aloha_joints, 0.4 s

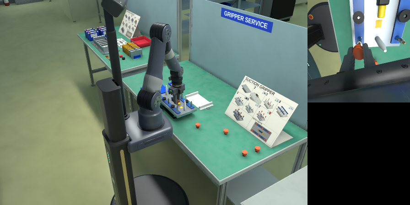R joints -27 27 120 0 34 101, 326 136 155, 0 0 -100, 96 27 0, 20. Torso joints 582. Base. Camera -483 -1179 1140, 37 76 -54, 88 -46 -5
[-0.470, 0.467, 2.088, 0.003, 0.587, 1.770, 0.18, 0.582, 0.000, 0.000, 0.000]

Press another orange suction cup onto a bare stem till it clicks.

[-0.467, 0.474, 2.089, 0.004, 0.579, 1.766, 0.01, 0.582, 0.000, 0.000, 0.000]
